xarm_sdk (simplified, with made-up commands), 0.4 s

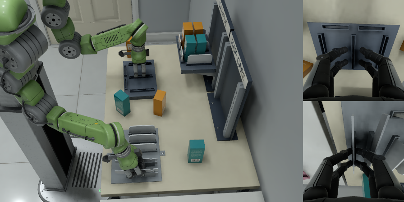R 404 -298 57, 31 0 -95, -13 99 -4, 4, tips 18 -9 147, 18 12 147, -18 8 147, -18 -8 147. L 358 222 63, 0 0 -100, -16 99 0, 28, tips 18 22 147, 18 -22 147, -18 -22 147, -18 22 147. Base. Camera 501 -847 1158, -5 63 -78, 100 7 -1
right.set_servo_cartesian([403.9, -297.8, 56.7, -177.7, 17.9, -171.6])
right.set_gripper_position(28)
right.move_thumb(18.4, -8.6, 146.7)
right.move_index(18.4, 11.5, 146.6)
right.move_middle(-18.4, 8.2, 147.3)
right.move_ring(-18.4, -8.2, 147.3)
left.set_servo_cartesian([358.0, 221.5, 63.1, -179.8, -0.3, -171.0])
left.set_gripper_position(189)
left.move_thumb(18.4, 22.3, 146.6)
left.move_index(18.4, -21.7, 146.7)
left.move_middle(-18.4, -21.7, 146.7)
left.move_ring(-18.4, 21.8, 146.7)
base.move(0.0, 0.0, 0.0)

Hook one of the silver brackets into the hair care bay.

right.set_servo_cartesian([403.7, -297.9, 62.4, -177.7, 17.8, -171.6])
right.set_gripper_position(0)
right.move_thumb(18.4, -2.2, 143.4)
right.move_index(18.4, -0.7, 142.5)
right.move_middle(-18.4, -3.4, 142.1)
right.move_ring(-18.4, 2.9, 142.0)
left.set_servo_cartesian([358.2, 221.3, 63.1, -179.8, -0.3, -171.0])
left.move_index(18.4, -22.0, 147.0)
left.move_middle(-18.4, -22.0, 147.0)
left.move_ring(-18.4, 22.0, 147.0)
base.move(0.1, 0.0, 0.0)
